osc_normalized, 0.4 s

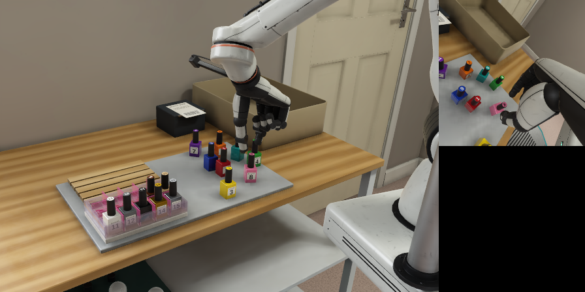R 432 241 124, 0 2 -100, 49 -87 -2, 22, tips 21 36 177, 21 97 178, 9 62 105, -14 57 94, -30 55 85. Camera -487 717 593, 83 -35 -43, -37 -93 4

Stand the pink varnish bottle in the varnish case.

[0.008, -0.034, -0.028, 0.002, 0.002, -0.009, 0.68, 0.000, 0.000, 0.000, 0.000, 0.000, 0.000, 0.000, 0.000, 0.000, 0.000, 0.000, 0.000, 0.000, 0.000, 0.000]
